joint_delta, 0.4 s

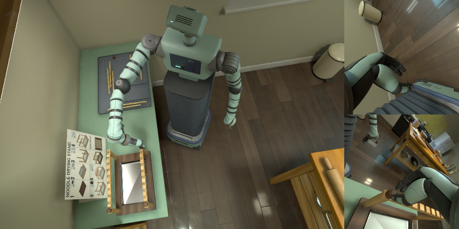R joints 78 29 -63 38 144 -96 -52, 581 -109 1066, 0 0 -100, -17 98 0, 14, tips 13 26 105, 18 51 107, 3 54 105. L joints -12 16 -10 46 38 -68 148, 41 354 555, 5 -40 -92, 79 -55 28, 30, tips 13 -18 104, 17 -61 105, 3 -60 105. Torso joints 369. Base. Camera 824 275 2300, -36 -20 -91, -36 93 -6

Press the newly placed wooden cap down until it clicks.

R492494501493493507489515t500493500i500510499m500506500 L501500500498500501500499t500500500 B500500500
